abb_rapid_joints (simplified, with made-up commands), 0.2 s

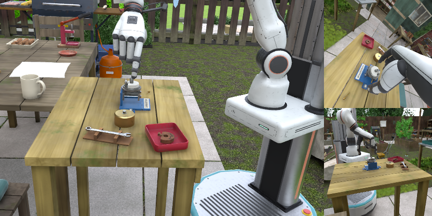R joints 35 19 89 13 90 -128, 578 -190 133, 1 2 -100, 57 82 2, 69, tips 22 6 177, 22 129 178, 9 62 105, -14 57 94, -30 55 84. Torso joints 421. Base. Camera 1139 784 477, -53 -75 -40, -83 55 6
MoveAbsJ [34.7,19.1,89.1,12.9,90.4,-128.4], v10, fine, tool0;
g_MoveTo 68.7;
Set_thumb [21.7,5.8,177.1];
Set_index [21.6,129.5,178.4];
Set_middle [9.2,62.2,105.2];
Set_ring [-14.3,56.9,93.9];
Set_little [-30.4,55.2,84.4];
Set_torso [421.1];
Set_base [0.0,0.0,0.0];

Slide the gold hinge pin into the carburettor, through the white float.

MoveAbsJ [37.0,13.3,97.3,18.1,80.6,-118.9], v200, fine, tool0;
g_MoveTo 55.8;
Set_thumb [21.7,15.8,177.1];
Set_index [21.6,119.5,178.4];
Set_middle [9.2,62.2,105.0];
Set_ring [-14.3,56.9,93.8];
Set_little [-30.0,55.1,84.1];
